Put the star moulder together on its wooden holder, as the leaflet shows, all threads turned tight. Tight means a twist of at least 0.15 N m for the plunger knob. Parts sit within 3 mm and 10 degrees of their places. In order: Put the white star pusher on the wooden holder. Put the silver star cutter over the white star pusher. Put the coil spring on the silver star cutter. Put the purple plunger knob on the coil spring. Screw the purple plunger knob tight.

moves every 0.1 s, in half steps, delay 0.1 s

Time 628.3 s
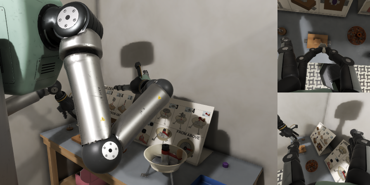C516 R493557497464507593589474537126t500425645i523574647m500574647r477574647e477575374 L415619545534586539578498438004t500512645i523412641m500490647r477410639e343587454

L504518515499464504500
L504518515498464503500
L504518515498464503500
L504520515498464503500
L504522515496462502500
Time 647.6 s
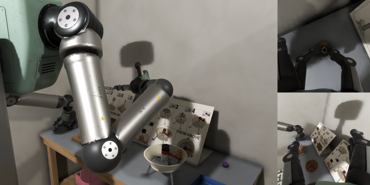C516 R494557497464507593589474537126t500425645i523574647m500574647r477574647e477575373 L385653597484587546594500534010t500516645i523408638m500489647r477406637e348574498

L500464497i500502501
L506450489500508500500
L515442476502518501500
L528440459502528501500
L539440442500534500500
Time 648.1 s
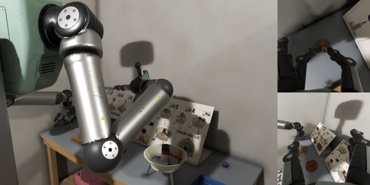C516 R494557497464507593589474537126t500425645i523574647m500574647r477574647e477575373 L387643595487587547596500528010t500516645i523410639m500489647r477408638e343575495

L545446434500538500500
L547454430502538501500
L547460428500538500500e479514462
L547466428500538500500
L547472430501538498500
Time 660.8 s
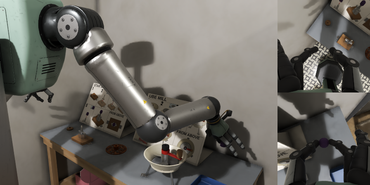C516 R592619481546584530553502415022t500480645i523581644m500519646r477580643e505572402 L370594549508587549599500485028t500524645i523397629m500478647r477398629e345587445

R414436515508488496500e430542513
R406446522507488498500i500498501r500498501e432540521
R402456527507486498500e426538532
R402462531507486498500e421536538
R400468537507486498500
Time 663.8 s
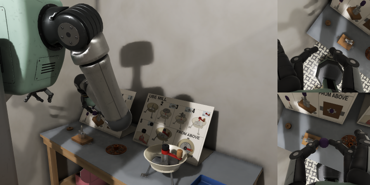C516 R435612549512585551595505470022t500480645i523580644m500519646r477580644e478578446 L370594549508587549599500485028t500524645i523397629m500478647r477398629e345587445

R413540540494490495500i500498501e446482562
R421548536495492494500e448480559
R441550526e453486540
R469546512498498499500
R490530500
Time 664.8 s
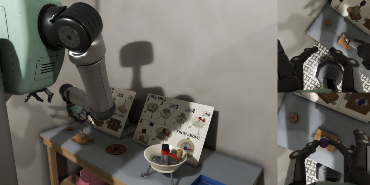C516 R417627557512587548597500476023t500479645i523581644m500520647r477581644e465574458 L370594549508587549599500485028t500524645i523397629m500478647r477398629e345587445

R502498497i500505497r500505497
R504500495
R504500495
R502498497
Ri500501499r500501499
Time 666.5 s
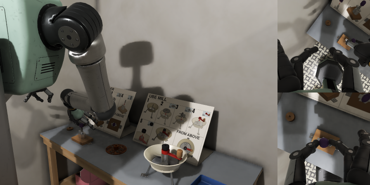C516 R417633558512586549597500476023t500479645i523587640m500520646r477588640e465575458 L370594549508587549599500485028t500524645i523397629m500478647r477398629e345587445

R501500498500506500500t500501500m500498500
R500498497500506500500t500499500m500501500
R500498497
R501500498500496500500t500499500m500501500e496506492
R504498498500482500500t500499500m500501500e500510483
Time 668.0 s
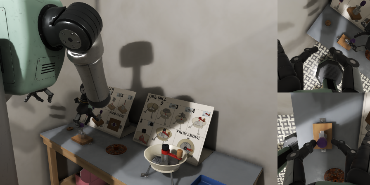C516 R418634558478596515557500582037t500472645i523602630m500527647r477597634e459566471 L370594549508587549599500485028t500524645i523397629m500478647r477398629e345587445

R499496502493424482500r500504496
R500498500496424482500i500501499r500501499
R501498498499426482500
R500498497502424481500
R500496497504424481500
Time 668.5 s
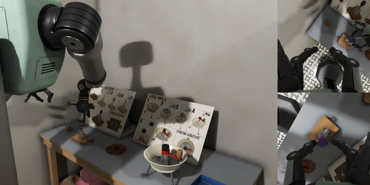C516 R418634559490599499489500599037t500472645i523602629m500527647r477603629e452546488 L370594549508587549599500485028t500524645i523397629m500478647r477398629e345587445

R498496496505424484500e475482506
R501498496504424491500
R502498494502422497500e494498501
R502498497501422498500e500502500
R501498496501424498500
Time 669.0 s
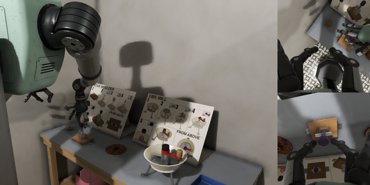C516 R418634558500600500425500567037t500472645i523603629m500527647r477603629e447541490 L370594549508587549599500485028t500524645i523397629m500478647r477398629e345587445

R501498496501424498500e497498500
R501496496500424500500e496494502
R501498496500424500500e496494502
R502496497500424500500e499496502
R501498496500424500500
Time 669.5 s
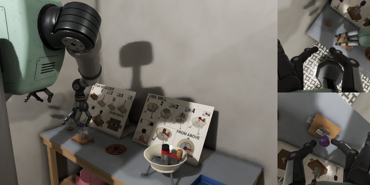C516 R418634559500600500400500501037t500472645i523603629m500527647r477603629e447541490 L370594549508587549599500485028t500524645i523397629m500478647r477398629e345587445

R501498496500422500500e497498500
R502496497501422498500
R502498494501422498500
R502498497501424498500e498496503
R501498496500424500500
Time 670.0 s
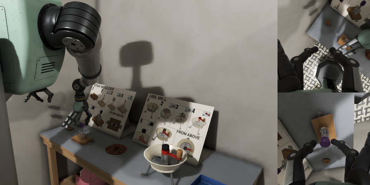C516 R418634558500600500425501434037t500472645i523603629m500527647r477603629e447540490 L370594549508587549599500485028t500524645i523397629m500478647r477398629e345587445

R502498494498424499500e500500500
R502496497500424500500
R501498496500424500500e499496502
R502496497501428498500e500500500
R501498496501454498500
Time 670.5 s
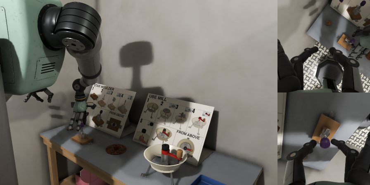C516 R418634558500600500487500401037t500472645i523603629m500527647r477603629e447540490 L370594549508587549599500485028t500524645i523397629m500478647r477398629e345587445

hold
hold
hold
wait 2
R502496494
hold
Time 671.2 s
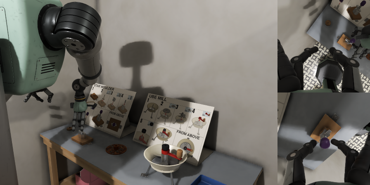C516 R418634558500600500500500400037t500472645i523603629m500527647r477603629e447540490 L370594549508587549599500485028t500524645i523397629m500478647r477398629e345587445

hold
hold
R501498496500502500500t500505500m500496500
R501498496500504500500t500506500m500495500
R501498496500506500500t500506500m500495500
R499498494500506500500t500506500m500495500
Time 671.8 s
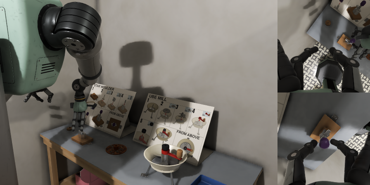C516 R418634558501600500498500400031t500475645i523603629m500524647r477603629e447541490 L370594549508587549599500485028t500524645i523397629m500478647r477398629e345587445

Rt500506500m500495500
R499498494502506501500t500506500m500495500
R499498494502512501500t500503499m500496499
R501498496500520500500t500505498i500497503m500491497r500497502
R502500497499542502500t500508496i500494505m500486494r500494505
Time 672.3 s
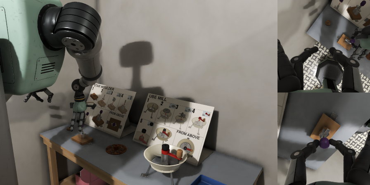C516 R417634558500600501492501400022t500480646i523603629m500520647r477603629e448542489 L370594549508587549599500485028t500524645i523397629m500478647r477398629e345587445

R502498497499564502500i500494505r500494505
R502498497500584500500t500510497i500494505m500486495r500494505
R502498497502600501500i500494505r500494505e506530482
R502498497502606501500i500493505r500493505
R502498497500608500500i500493505r500493504e499510494
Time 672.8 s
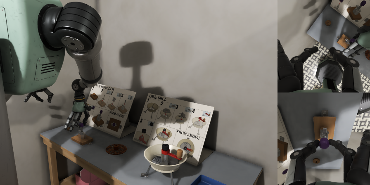C516 R417634558500600500434500425020t500481645i523595635m500519646r477595636e449546487 L370594549508587549599500485028t500524645i523397629m500478647r477398629e345587445

R500498497500608500500e498496503
R500498497502604501500i500495503r500494503e499494504
R501498496502604501500i500497502r500493504e500494503
R502498497500608500500e498494503
R502498497499608502500i500498501r500494503e498494503
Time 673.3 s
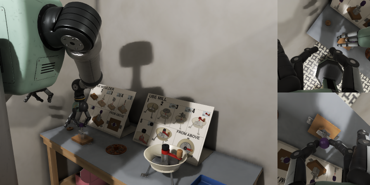C516 R417634558501600500403501525020t500481645i523587641m500519646r477583643e448547486 L370594549508587549599500485028t500524645i523397629m500478647r477398629e345587445

R502498497500606503500i500499500e500498503
R502498497502606501500e502498501
R501498496500606500500i500498501r500498501e499498502
R501498496500606500500i500496502e497498500
R501498496502606501500e500500500
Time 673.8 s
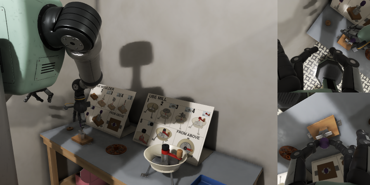C516 R417634558500600499460501592020t500481645i523585642m500519647r477579645e449547486 L370594549508587549599500485028t500524645i523397629m500478647r477398629e345587445

R502498497502606501500e501500498
R502498497502606501500i500497501e500500500
R502498497502606501500e500500500
R502498497502606501500e500502500
R501498498500606503500i500498501e500500500
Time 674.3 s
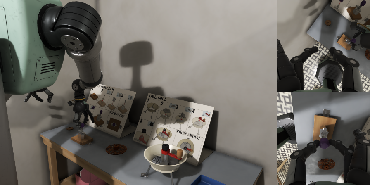C516 R417634558500600500555500584020t500481645i523579644m500519647r477577645e449548486 L370594549508587549599500485028t500524645i523397629m500478647r477398629e345587445

R502500497499604502500e499500502
R502498497500586500500e499498502
R502498497501560498500e499498502
R502498497500532500500
R501498496
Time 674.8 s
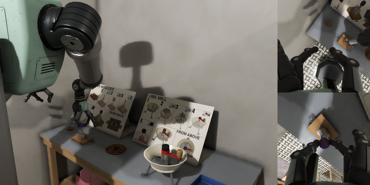C516 R417634558500600500599500513020t500481645i523578645m500519647r477577645e449548486 L370594549508587549599500485028t500524645i523397629m500478647r477398629e345587445

hold
hold
R502498497501502498500t500507498m500489497
R502498497501506498500t500502499m500496499
R502498497500506500500t500499500m500500499
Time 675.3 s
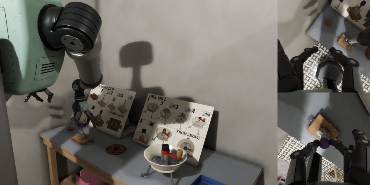C516 R417634558500600500600500510021t500481645i523578645m500520647r477577645e449549485 L370594549508587549599500485028t500524645i523397629m500478647r477398629e345587445

R501498496500504500500m500500499
R501498496500496500500t500499500m500501500
R501498496500482500500t500499500
R502498497500458500500t500497500m500503500e500494503
R502498497500434500500t500492500i500508496m500506500r500508496
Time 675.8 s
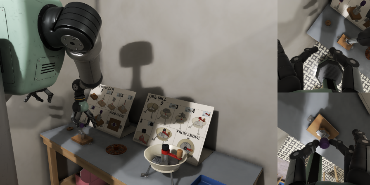C516 R417634558500600500598500517025t500479645i523578645m500521647r477577645e449548486 L370594549508587549599500485028t500524645i523397629m500478647r477398629e345587445

R500498497500416500500i500514492r500514492
R500496497500402500500i500514492m500503500r500517490
R501496496500398500500i500513491r500513491
R502496497500398500500i500511492r500511492
R502498497500400500500i500509493r500508494
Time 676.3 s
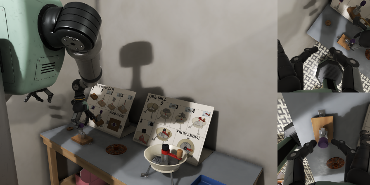C516 R417634558500600499560501580037t500472645i523593637m500527647r477594636e448543489 L370594549508587549599500485028t500524645i523397629m500478647r477398629e345587445

R502498494500398500500i500506495e495486506
R501496496501398498500r500502498e499498502
R501496496501398498500e500500500
R502498497500398500500e500498500
R502498497500398500500r500503497e500498500
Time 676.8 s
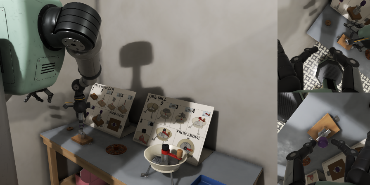C516 R417634558500600500469500595037t500471645i523602629m500527647r477601631e447541490 L370594549508587549599500484028t500524645i523397629m500478647r477398629e345587445

R502498494500398500500t500501500e498496503
R501496496500398500500e499498502
R502496497501398498500
R501498496501398498500e496496502
R502498497500400497500e497498500
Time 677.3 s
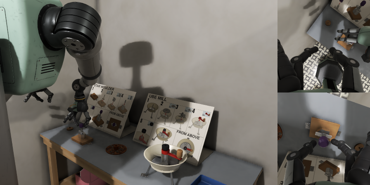C516 R417634558500600500404500529037t500472645i523602629m500527647r477600631e447540490 L370594549508587549599500485028t500524645i523397629m500478647r477398629e345587445

R501498496498398499500
R501496496500396500500e497498500
R501496496500396500500e501502498
R504498495500400500500e500500500
R502498497501398498500e499498502
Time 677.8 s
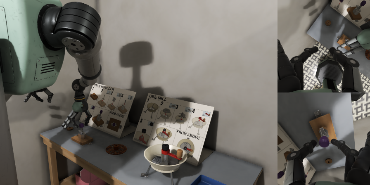C516 R417634558500600500421500439037t500472645i523602629m500527647r477600631e447540490 L370594549508587549599500485028t500524645i523397629m500478647r477398629e345587445

R501498496501396498500e499496502
R501498496500398500500e496496502
R501496496500400500500e496494502
R501498496501402498500e500500500
R502496497501418498500e499498502
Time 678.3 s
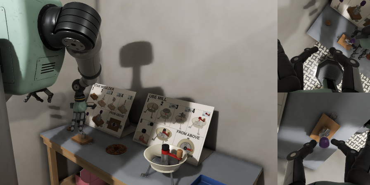C516 R417634558500600500505500400037t500472645i523602629m500527647r477600631e447540490 L370594549508587549599500485028t500524645i523397629m500478647r477398629e345587445

R504498495500442500500
R502496497500468500500
R501498496
hold
hold
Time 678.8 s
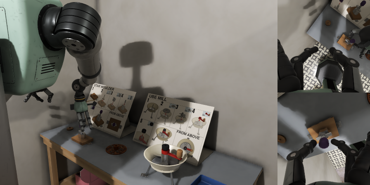C516 R417634558500600500549500413037t500472645i523602629m500527647r477600631e447539491 L370594549508587549599500485028t500524645i523397629m500478647r477398629e345587445

R501496496500502500500t500503500m500498500r500502498
R501496496500504500500t500506500m500494500
R501498496500506500500t500506500
R501498496502506501500t500506500m500494500r500503497
R501498496502506501500t500506500m500494500
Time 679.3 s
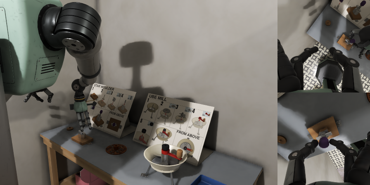C516 R417634558500600500546500411027t500477645i523602629m500522647r477599632e446539491 L370594549508587549599500485028t500524645i523397629m500478647r477398629e345587445

R501498496500506500500t500506500m500494500
R501498496500510500500t500503499m500496499
R501500496500520500500t500505498i500498502m500491497r500502498
R502500494500542500500t500508496i500495504m500486494r500498501
R501500496500564500500t500509496i500494505r500495504
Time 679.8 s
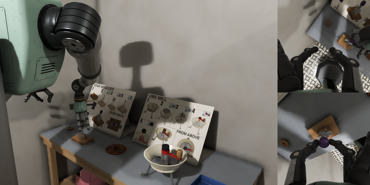C516 R417634558500600500534500406021t500480645i523601630m500519647r477598633e447540490 L370594549508587549599500485028t500524645i523397629m500478647r477398629e345587445

R502498497502584501500t500510497i500494505m500486495r500495504e508522489
R501498496502594501500i500494505r500496503
R504498495502600501500i500493505
R502498497500600503500i500493504r500498502
R502498497499600502500i500493504e499506494
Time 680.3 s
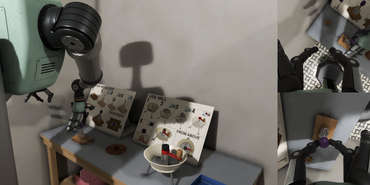C516 R417635557500600500453500412020t500481645i523591638m500519647r477591639e449546487 L370594549508587549599500485028t500524645i523397629m500478647r477398629e345587445

R501498496500600500500i500493504e496496502
R501498498500600500500i500493504e499494504
R501498498502600501500i500493504e500496503
R501498496502600501500i500494503r500501499e500496503
R501498496500602500500e499496502
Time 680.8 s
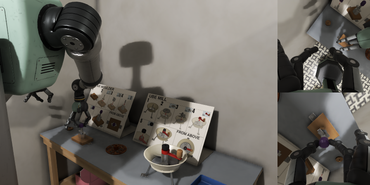C516 R417635558500600500400500495020t500481645i523580644m500519647r477587641e449547486 L370594549508587549599500485028t500524645i523397629m500478647r477398629e345587445

R502498497499602502500e499498502
R501498496500600503500e500498500
R502498497502600501500e502496501
R502498497500600500500e499498502
R501498496500602500500e499500502
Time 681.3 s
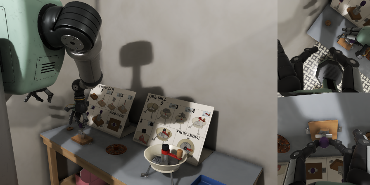C516 R417635558500600500431500572020t500481645i523578645m500519647r477585643e449547486 L370594549508587549599500485028t500524645i523397629m500478647r477398629e345587445

R501498496502602501500e499498502
R502498497502600501500e500498500
R502498497500600503500e500500500
R501498496499602502500e497500500
R501498496500602500500e499498502
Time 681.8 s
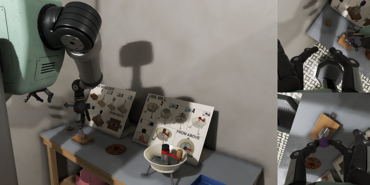C516 R417635557500600500518500598020t500481645i523578645m500519647r477585643e449548486 L370594549508587549599500485028t500524645i523397629m500478647r477398629e345587445

R501498496502600501500e499498502
R502498497502598501500e502498501
R502498497499582502500
R502498497500560500500e497498500
R501498496500532500500
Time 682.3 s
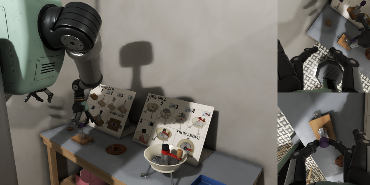C516 R417635557500600500586500551020t500481645i523578645m500519647r477585643e449548486 L370594549508587549599500485028t500524645i523397629m500478647r477398629e345587445

hold
hold
hold
R502498497500502500500t500505499m500493498r500502499
R501498496500506500500t500501500m500499500r500501500
R501498496502506501500t500499500m500501500
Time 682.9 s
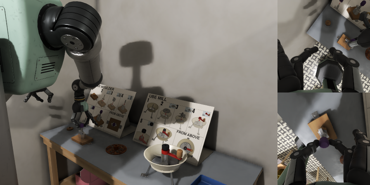C516 R417635557500600500591500542021t500481645i523578645m500519647r477585643e449548485 L370594549508587549599500485028t500524645i523397629m500478647r477398629e345587445

R502498497502504501500
R502498497500496500500t500499500m500500499r500499500
R501498498500482500500t500498500i500502499m500501500r500500501
R500498497501458498500t500494500i500504498m500505500r500502499
R501498496501434498500t500491499i500513493m500507500r500510493
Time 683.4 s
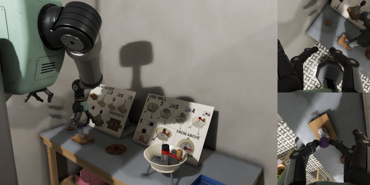C516 R417635558500600500589500545024t500479646i523579645m500521647r477585643e449548486 L370594549508587549599500485028t500524645i523397629m500478647r477398629e345587445

R500496497500414500500t500494499i500514492m500505500r500507495
R501496496500404500500i500513491m500502500r500512491
R502496497500400500500i500512491
R502498497498398499500i500509493r500508494
R501496498498396499500i500506495e490480510
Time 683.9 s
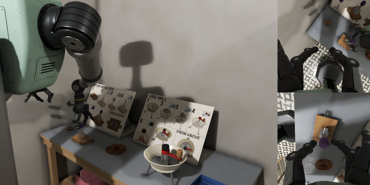C516 R417635557500600500530500595037t500472645i523596634m500527647r477594637e448543489 L370594549508587549599500485028t500524645i523397629m500478647r477398629e345587445

R501496496501396498500r500504497
R502498494500398500500r500504496e502500501
R504496495500398500500i500501499r500504496
R501498496500396500500e497498500
R500496497501396498500e498500499
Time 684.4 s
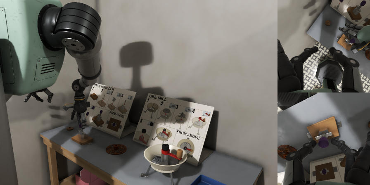C516 R417635558500600500439500579037t500472645i523602629m500527647r477598633e447540490 L370594549508587549599500484028t500524645i523397629m500478647r477398629e345587445

R502498494501398498500r500507494e498500499
R504496495500398500500e499498502
R502496497498398499500r500504496e496496502
R501496496501396498500r500501499e496498502
R501498496500396500500e496496502
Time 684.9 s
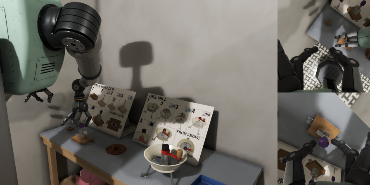C516 R417634558500600500400500494037t500472645i523602629m500527647r477603629e447541490 L370594549508587549599500485028t500524645i523397629m500478647r477398629e345587445

R502498497500398500500r500503498e497498500
R501498496500398500500e497498500
R501498496501398498500r500501499
R501498496501396498500e497498500
R501496496501396498500e500500500
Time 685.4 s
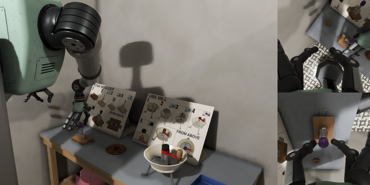C516 R417634558500600500448500414037t500472645i523602629m500527647r477603629e447540490 L370594549508587549599500485028t500524645i523397629m500478647r477398629e345587445

R501498496500396500500e500500500
R502496497500400500500
R502498497500418500500e499496502
R502498497501440498500
R501498496500468500500
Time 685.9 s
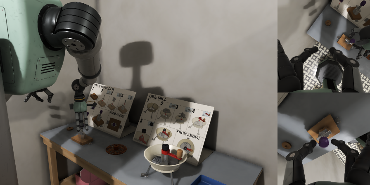C516 R417634558500600500541500409037t500472645i523602629m500527647r477603629e447540490 L370594549508587549599500485028t500524645i523397629m500478647r477398629e345587445

R501496496500490500500
hold
hold
R502498497500502500500t500501500m500498500
R502498497500504500500t500504500m500494500
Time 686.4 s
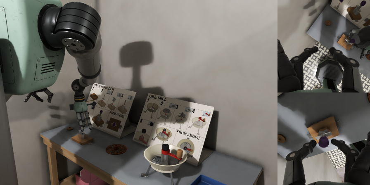C516 R417634557500600500549500413037t500472645i523602629m500527647r477603629e447540490 L370594549508587549599500485028t500524645i523397629m500478647r477398629e345587445

R500496497502506501500
R501496496502506501500t500504500m500494500
R501498496500506500500t500504501m500494500
R502500497500506500500t500504501m500494500
R501498496500510500500t500505500m500494500
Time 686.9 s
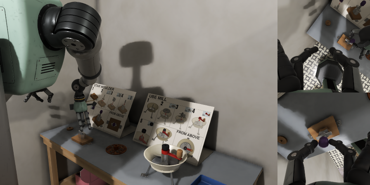C516 R417634558500600500545500411025t500476645i523602629m500519647r477603629e447540490 L370594549508587549599500485028t500524645i523397629m500478647r477398629e345587445

R501498496500520500500t500502499m500497499
R501500496500542500500t500504498i500498502m500492497r500498502
R502500497502564501500t500507497i500496504m500487494r500494505
R502498497502584501500t500509497i500494505m500486494r500494505e510526487
R502498497500594500500i500494505m500487495r500494505
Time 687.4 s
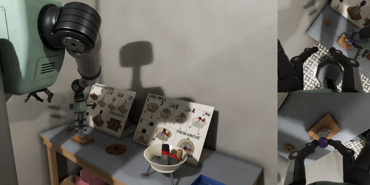C516 R417635558500600500515500401021t500478645i523601630m500517646r477601631e447542489 L370594549508587549599500485028t500524645i523397629m500478647r477398629e345587445

R502498497500600500500i500494505r500494505
R502496497502600501500i500493505m500488496r500494505e503512492
R502498497502600501500i500493505r500494504e502504497
R502498497502602501500i500493504r500496503e499498502
R501498496500602500500i500493504r500497502e498494503
